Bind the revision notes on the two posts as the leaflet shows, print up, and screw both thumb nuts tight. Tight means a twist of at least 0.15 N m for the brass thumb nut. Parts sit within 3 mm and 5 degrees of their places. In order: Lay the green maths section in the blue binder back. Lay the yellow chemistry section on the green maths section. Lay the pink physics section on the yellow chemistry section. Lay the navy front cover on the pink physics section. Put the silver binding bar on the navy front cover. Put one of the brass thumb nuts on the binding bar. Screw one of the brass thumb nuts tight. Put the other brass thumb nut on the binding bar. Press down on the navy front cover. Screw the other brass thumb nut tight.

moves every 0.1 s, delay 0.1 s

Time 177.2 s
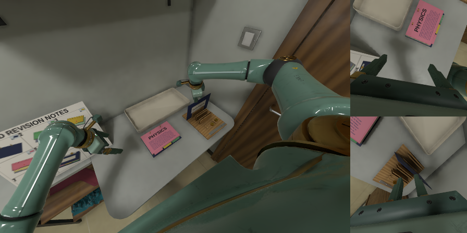C549 R533617389515596526481477595029e584546337 L429625318527590534575502434110e406596230 E469550

R513497516494476483500
R511497515495481486500
R509498513496485489500
R507500510497489492500
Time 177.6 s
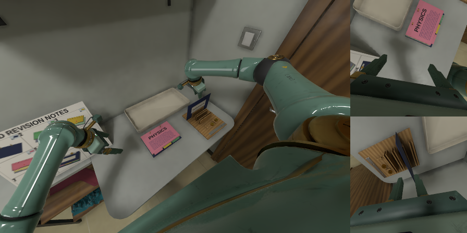C549 R538616396529593524447494584029e577546340 L429625318527590534575502434110e406596230 E469550

R505503506498494495500
R503506503499497498500
R502508502
R501508500
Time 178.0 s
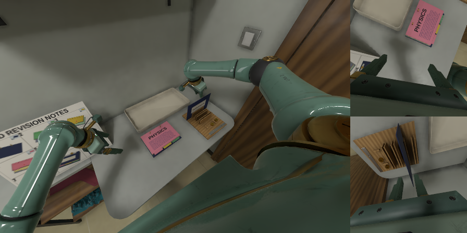C549 R540618399532591524439501580029e574547341 L429625318527590534575502434110e406596230 E469550

R500505500
R500502500
hold
hold
R501513499500499500500e498502500
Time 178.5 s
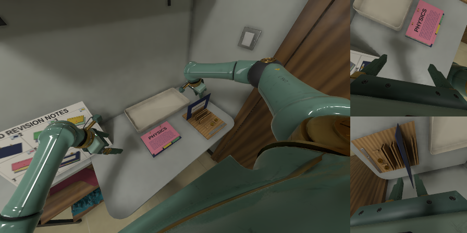C549 R540620399532591524440500580029e574548341 L429625318527590534575502434110e406596230 E469550

R501526499500498500500
R502532500
R503530501
R502521500
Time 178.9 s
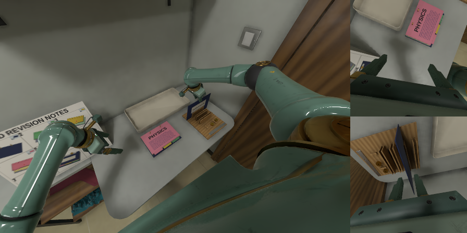C549 R541629399532591525438501579029e571552340 L429625318527590534575502434110e406596230 E469550

R500511499
hold
R501501500
R501500500500500500470
